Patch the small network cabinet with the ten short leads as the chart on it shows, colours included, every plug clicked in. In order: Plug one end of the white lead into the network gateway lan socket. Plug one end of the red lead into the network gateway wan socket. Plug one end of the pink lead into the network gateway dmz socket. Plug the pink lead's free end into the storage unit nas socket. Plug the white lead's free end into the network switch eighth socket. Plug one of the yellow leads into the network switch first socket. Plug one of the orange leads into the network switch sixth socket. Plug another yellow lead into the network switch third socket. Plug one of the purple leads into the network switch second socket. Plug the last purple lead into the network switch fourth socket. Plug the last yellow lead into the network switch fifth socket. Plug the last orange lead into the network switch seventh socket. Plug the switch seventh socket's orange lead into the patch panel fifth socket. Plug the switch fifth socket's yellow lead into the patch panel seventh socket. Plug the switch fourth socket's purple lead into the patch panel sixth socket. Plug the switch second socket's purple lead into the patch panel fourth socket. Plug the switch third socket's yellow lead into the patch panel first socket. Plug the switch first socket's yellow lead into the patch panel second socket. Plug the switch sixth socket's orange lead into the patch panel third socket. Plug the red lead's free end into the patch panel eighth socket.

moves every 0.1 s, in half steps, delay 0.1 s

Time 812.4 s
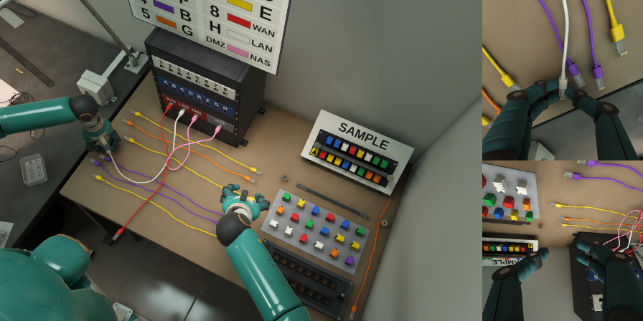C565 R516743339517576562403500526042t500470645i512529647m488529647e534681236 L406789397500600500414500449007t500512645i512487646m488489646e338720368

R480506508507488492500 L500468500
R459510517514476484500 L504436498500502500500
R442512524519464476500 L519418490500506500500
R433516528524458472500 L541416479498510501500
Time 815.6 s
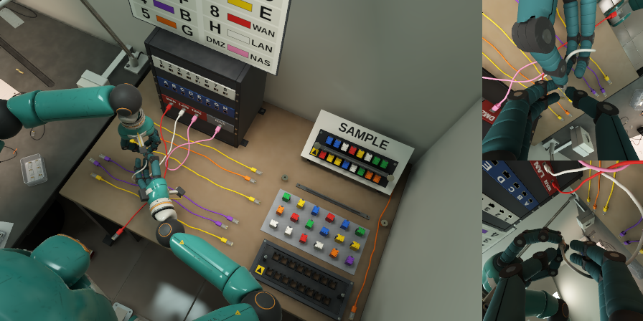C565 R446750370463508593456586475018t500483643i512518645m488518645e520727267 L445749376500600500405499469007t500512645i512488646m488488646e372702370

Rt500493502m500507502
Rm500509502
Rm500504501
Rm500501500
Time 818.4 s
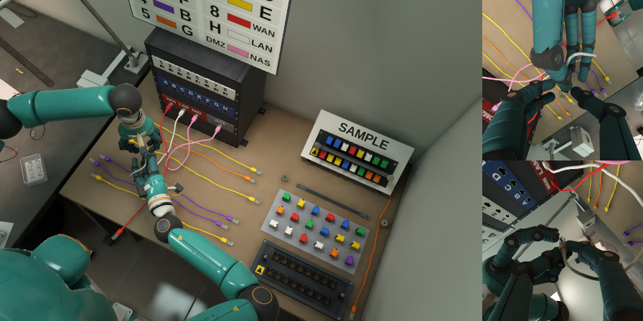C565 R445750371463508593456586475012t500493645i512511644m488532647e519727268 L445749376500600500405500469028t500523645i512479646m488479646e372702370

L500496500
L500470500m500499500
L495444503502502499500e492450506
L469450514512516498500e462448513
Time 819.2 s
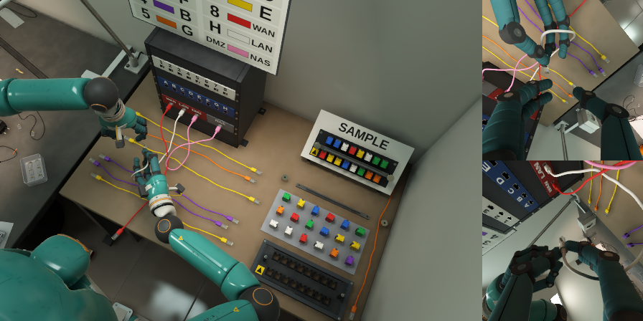C565 R450749372468509594455586476012t500493645i512511644m488532647e522724266 L433739382506598518400507494031t500524645i512477646m488477646e353694374

R598478502492530502500 L426510532533546494500
R601476503492530502500 L425510533533546494500
R599476504490532503500 L425512533533546494500
R602476505490532503500e520448487 L426512535533546494500
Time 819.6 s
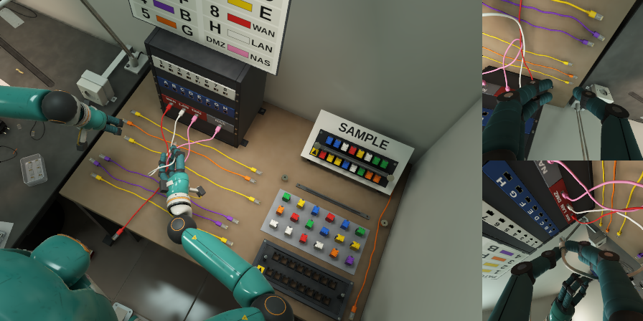C565 R469745372486514598449584481012t500493645i512511644m488532647e526717262 L419741389518591536404509526031t500524645i512477646m488477646e334694372

R598478510490532503500 L427512534531544495500
R581486539489530501500 L436510529527538495500
R560492568491526500500 L451506523522530495500
R538498577496516500500 L473506514512516498500
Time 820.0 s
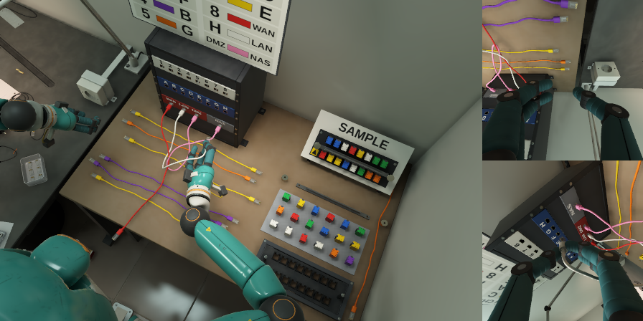C565 R490740376508521597444582487012t500493645i512511644m488532647e529707262 L404743397536580548418502557031t500524645i512477646m488477646e308692363

R526500570
R519500553500502500500
R512498536 L502498499
R506500520
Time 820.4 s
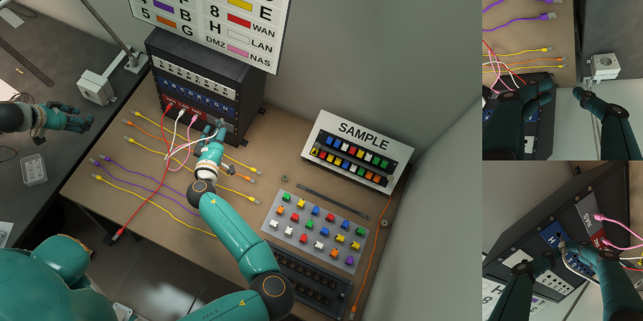C565 R497740390515523596443581490012t500493645i512511644m488532647e525707272 L401743399540577550422499563031t500524645i512477646m488477646e303691360

R501500506
hold
hold
R503502505499494503500
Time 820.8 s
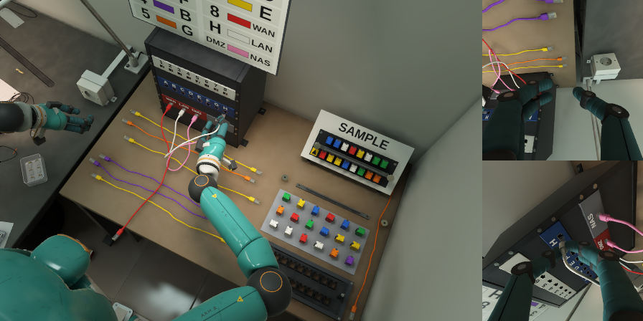C565 R498740393516523596443581490012t500493645i512511644m488532647e524707274 L401743399540577550422499563031t500524645i512477646m488477646e303691360

R504502512500490504500
R504500512499492503500
R504502507
R505498504
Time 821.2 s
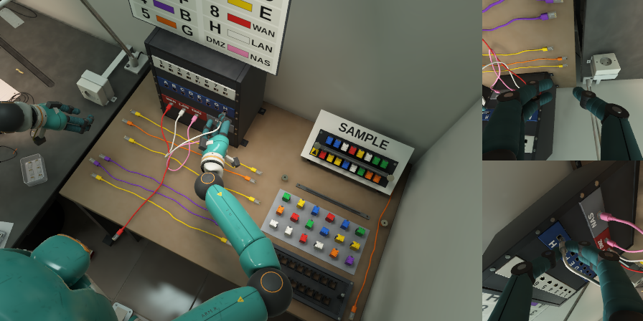C565 R499740395510524597442580486012t500493645i512511644m488532647e524707273 L401743399540577550422499563031t500524645i512477646m488477646e303691360

R505496502
R508494498
R508496498502502499500
R501500502510508497500
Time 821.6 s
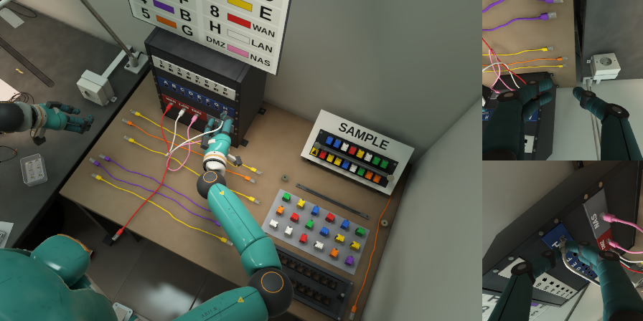C565 R500739395510524597442580486012t500493645i512511644m488532647e524706273 L401743399540577550422499563031t500524645i512477646m488477646e303691360

R497504504518516495500
R494508505523520492500
R493510508525522491500e467562519
R491512509525522491500
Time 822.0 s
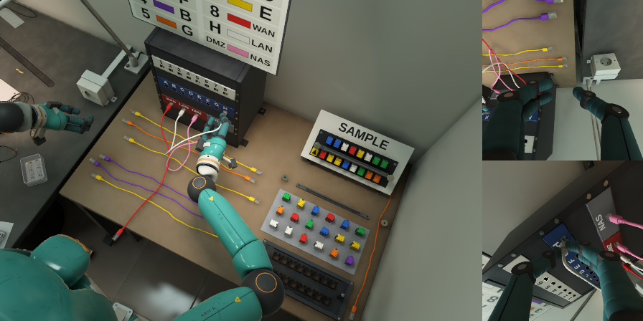C565 R499741396524508597445584507011t500493645i512512644m488532647e519718275 L401743399540577550422499563031t500524645i512477646m488477646e303691360

R491510509522522491500
R495506507515514494500
hold
hold
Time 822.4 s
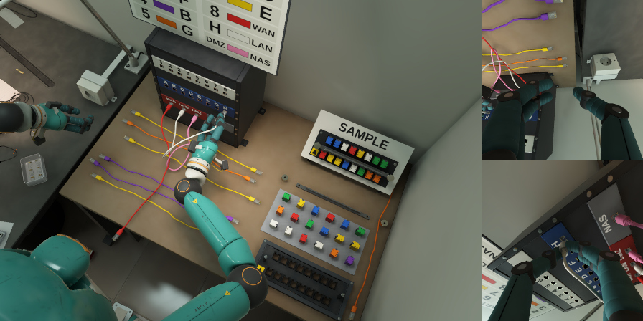C565 R498742397534496594450584521011t500493645i512512643m488532647e514726279 L401743399540577550422499563031t500524645i512477646m488477646e303691360

R505502506505498497500
R506504508509498495500
R510502511507498496500
R511498512
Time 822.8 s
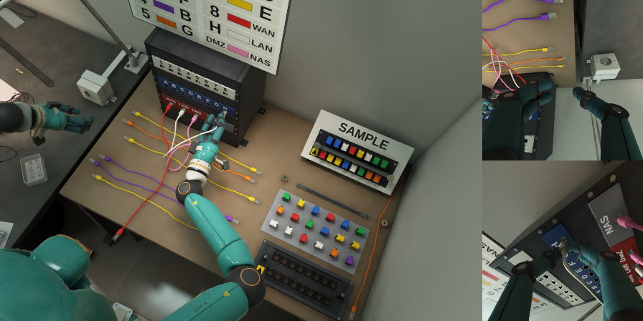C565 R499742397533492594452584524011t500494645i512512643m488532647e513728278 L400743399540577550422499563031t500524645i512477646m488477646e303691360

R512498514
R513498516
hold
R512498514
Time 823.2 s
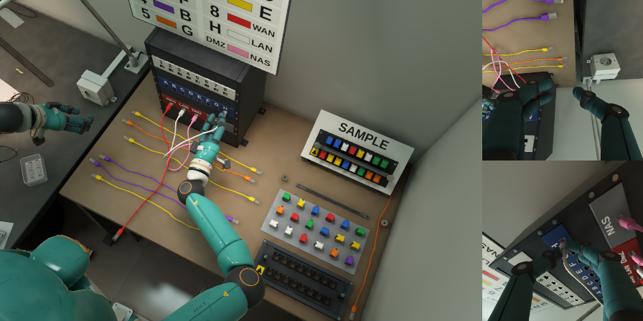C565 R499742398533491594452584524011t500494644i512512643m488532647e513728279 L400743398540577550422499563031t500524645i512477646m488477646e303691360

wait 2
R513496516
R514496518
R515494519
R517494523
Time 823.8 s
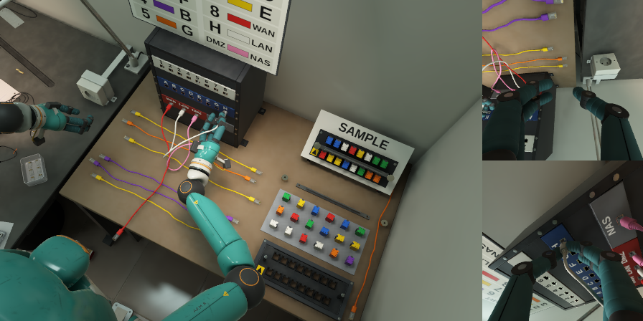C565 R499742398533492594452584524011t500494644i512513643m488532647e512728279 L400743398540577550422499563031t500524645i512477646m488477646e303691360

R520496526
R520494526
R520496521
R521496523
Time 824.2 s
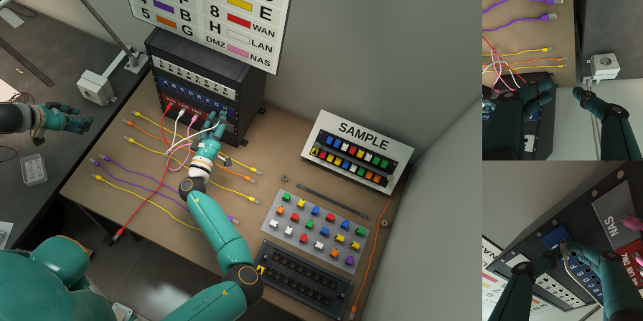C565 R500742399533492594452584524010t500495643i512513642m488532647e512727280 L400743398540577550422499563031t500524645i512477646m488477646e303691360

hold
R519496519
R511500508
R500502496
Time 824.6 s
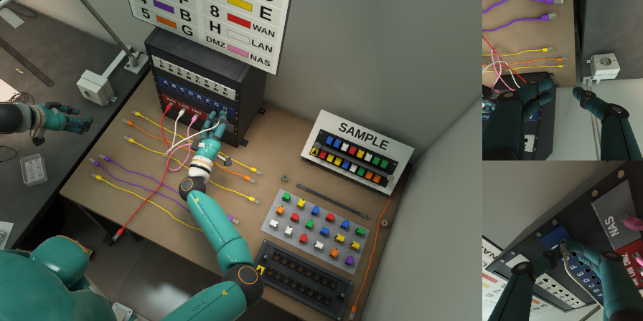C565 R500742399533492594451584524010t500495643i512513641m488532647e512727280 L400743398540577550422499563031t500524645i512477646m488477646e303691360

R496502493
R494502489
R494502489
hold
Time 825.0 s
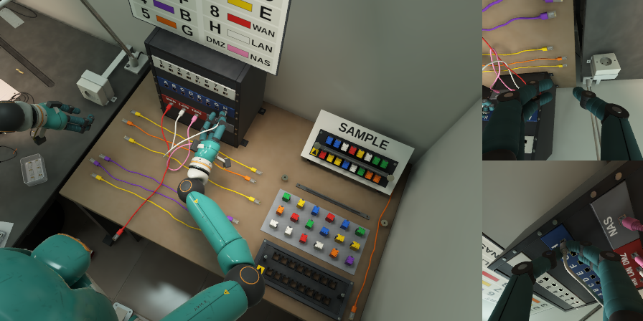C565 R499742398533491594452584525011t500494645i512512643m488532647e512728279 L401743399540577550422500563031t500524645i512477646m488477646e303691360

hold
Rt500512494i500483492
Rt500504498i500494498
Rt500499500i500501500m500501500
Rt500498500i500502500m500503500
Rt500497500i500503500m500504500
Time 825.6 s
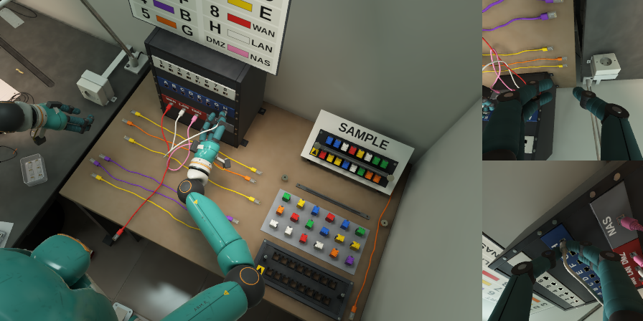C565 R499742398533491594452584525014t500492645i512514644m488533647e512728278 L401743399540577550422500563031t500524645i512477646m488477646e303691360

Rt500496500i500503500m500505500
Rt500486500i500508501
Rt500486500i500507502m500501500
Rm500497500
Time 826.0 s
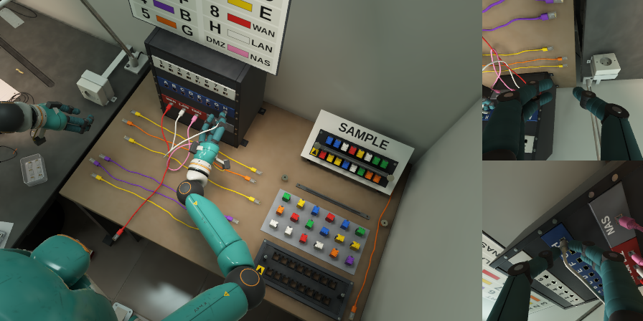C565 R499742397533491594452584525024t500486645i512518644m488537647e513728278 L401743399540577550422499563031t500524645i512477646m488477646e303691360

Rm500494500
Rm500493500
Rm500493500
Rm500493500
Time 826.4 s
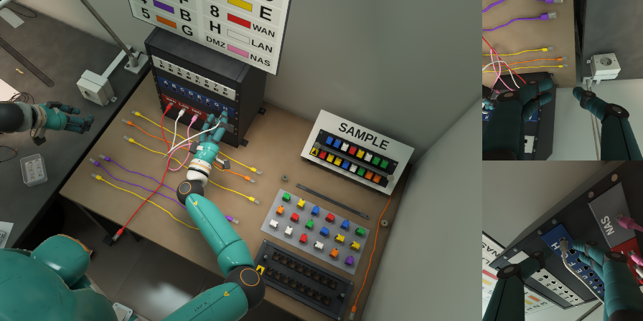C565 R499742397533491594452584525034t500476645i512523646m488532647e513728278 L401743399540577550422500563031t500524645i512477646m488477646e303691360

Rm500493500
hold
hold
R498500496498500496500i500501501
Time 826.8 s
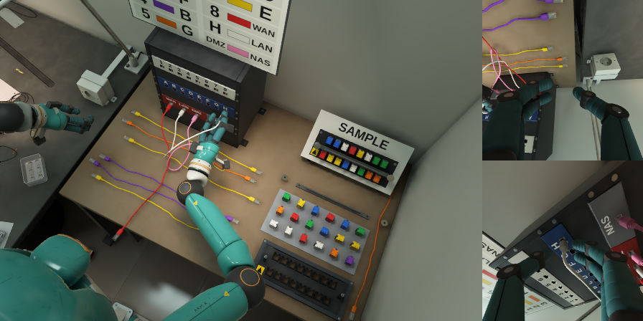C565 R499742397533491594452584525031t500476645i512523646m488525647e513728278 L401743399540577550422500563031t500524645i512477646m488477646e303691360

R491500475491500482500
R486500456482500466500
R492500459476500454500e529460487
R499502473473500444500e525450496
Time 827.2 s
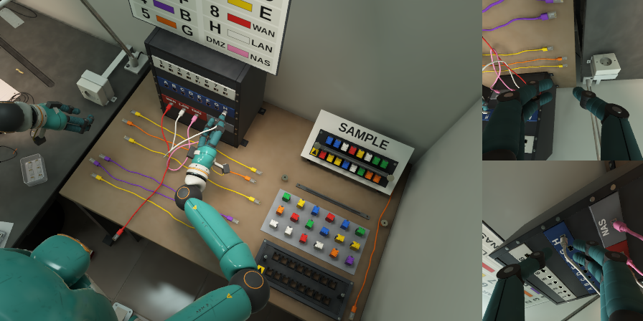C565 R497742391532495595468593516031t500476645i512524647m488524647e517723275 L401743399540577550422500563031t500524645i512477646m488477646e303691360

R503504480471500441500
R504504482470500443500
R506504481470498443500
R508504476472498442500
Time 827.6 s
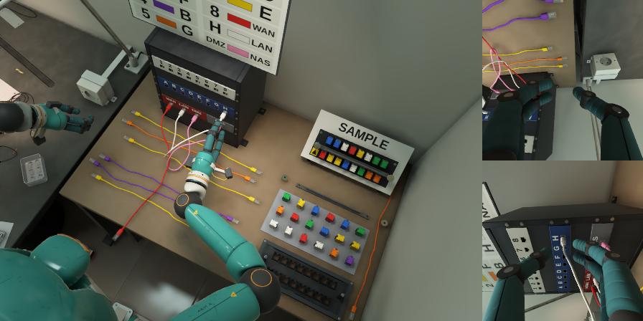C565 R497743387531501595505600497031t500476645i512524647m488524647e520716275 L401743399540577550422500563031t500524645i512477646m488477646e303691360

R515508451478500453500
R522510425484500470500
R513508409501500506500e531490439
R500504414517502541500
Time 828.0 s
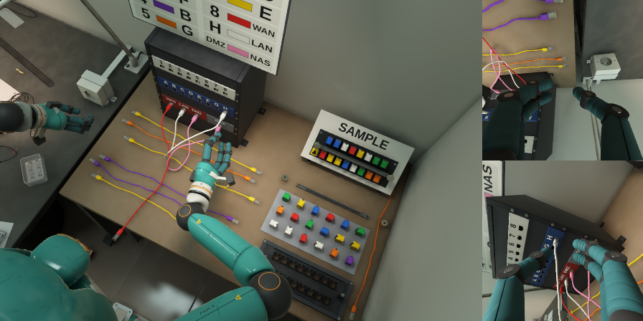C565 R500745376532507594538590480031t500476645i512524647m488524647e525708270 L401743399540577550422500563031t500524645i512477646m488477646e303691360

R500506444515506558500
R508510476505510561500
R513514495498512564500
R514514501495512564500
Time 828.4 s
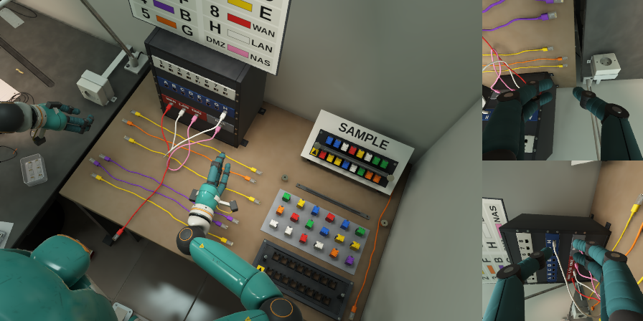C565 R501746363533511594502599488031t500476645i512524647m488524647e529710259 L401743399540577550422500563031t500524645i512477646m488477646e303691360

R517514502494514562500
R517514502494518562500
R516514505493522560500e503490501
R516514505493524560500e502490504
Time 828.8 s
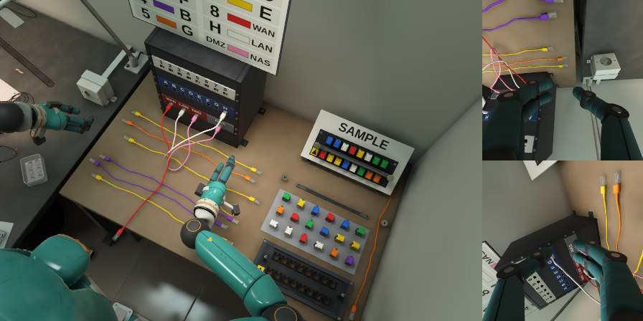C565 R504750364533530590454588487031t500476645i512524647m488524647e530710256 L401743399540577550422499563031t500524645i512477646m488477646e303691360

R516514505494526557500e501494502
R515514503494528557500
R515514503493532556500
R515516503492534554500
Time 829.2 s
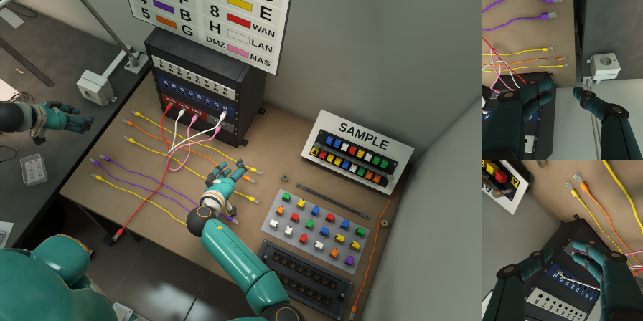C565 R508754364531551580416554499031t500476645i512524647m488524647e530709257 L401743399540577550422499563031t500524645i512477646m488477646e303691360

R516516505494536553500
R515514503493538551500
R515514503492540549500
R516514505491542548500
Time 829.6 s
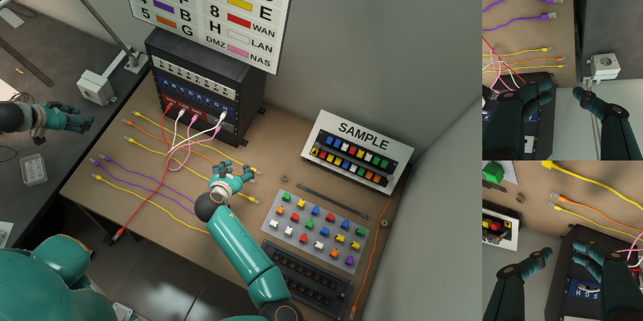C565 R511757365529565571404522519031t500476645i512524647m488524647e529709259 L401743399540577550422499563031t500524645i512477646m488477646e303691360

R516516505490544546500
R518516504489546544500
R516516505490548541500
R516514505491550539500
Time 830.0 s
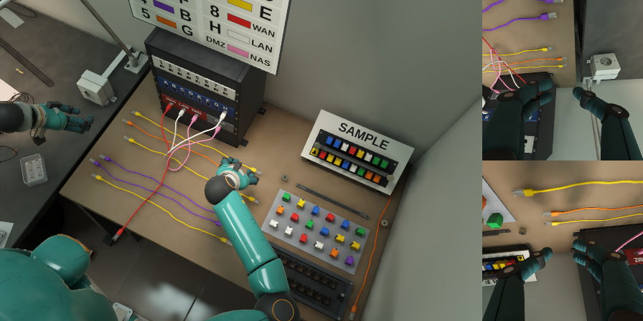C565 R515762366524580555417488554031t500476645i512524647m488524647e527712264 L401743399540577550422499563031t500524645i512477646m488477646e303691360

R515514503487552536500
R516514505486552534500
R516514505488552533500
R518516504486554530500e482500534
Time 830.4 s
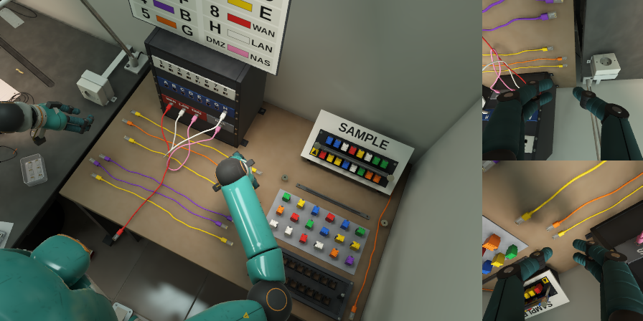C565 R518765366519589541445476580031t500476645i512524647m488524647e524714270 L401743399540577550422499563031t500524645i512477646m488477646e303691360

R518516504485556528500
R516516505484558526500
R514518504483558523500
R509518504483558520500
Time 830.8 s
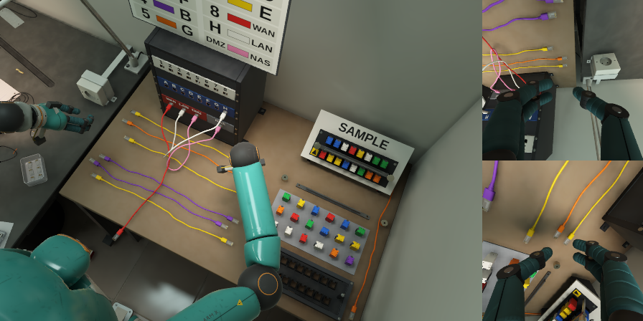C565 R522769366512596524489477597031t500476645i512524647m488524647e519714278 L401743399540577550422499563031t500524645i512477646m488477646e303691360

R506520503482558518500
R504522503481556515500
R501526502483550511500
R501528502487540509500
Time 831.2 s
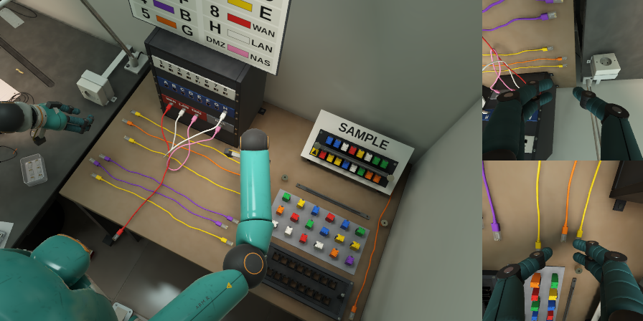C565 R523774367503600505538494592031t500476645i512524647m488524647e509714291 L401743399540577550422499563031t500524645i512477646m488477646e303691360

R503518501493522504500
hold
hold
R500500500
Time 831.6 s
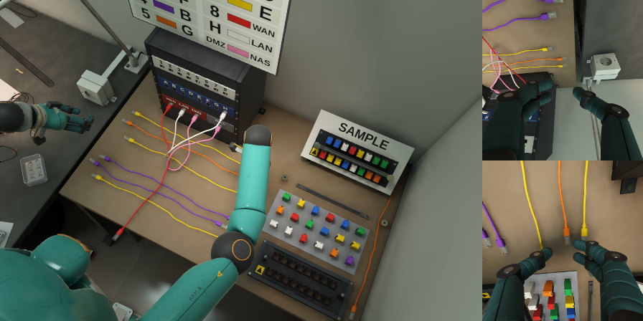C565 R523777367500600500551500586031t500476645i512524647m488524647e506714294 L401743399540577550422499563031t500524645i512477646m488477646e303691360

B501500500
B509500500
B520500500
B526500500
